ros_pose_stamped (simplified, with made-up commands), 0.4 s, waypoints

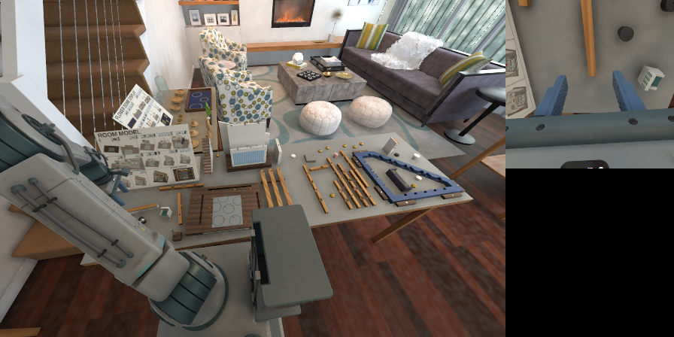R 411 -372 126, 0 1 -100, -14 99 1, 56. Base. Head -97 49. Camera -86 72 738, -8 -66 -75, -99 12 0
pose: {position: {x: 0.4108, y: -0.3715, z: 0.1264}, orientation: {x: 0.070, y: -0.998, z: -0.003, w: 0.001}}
gripper: {position: 0.0561}
base: {forward: 0.0000, left: 0.0000, turn_left: 0.000}
head: {pan: -1.692, tilt: 0.849}

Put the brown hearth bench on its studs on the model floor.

pose: {position: {x: 0.3340, y: -0.3793, z: 0.1217}, orientation: {x: 0.070, y: -0.998, z: -0.003, w: 0.001}}
head: {pan: -1.691, tilt: 0.849}
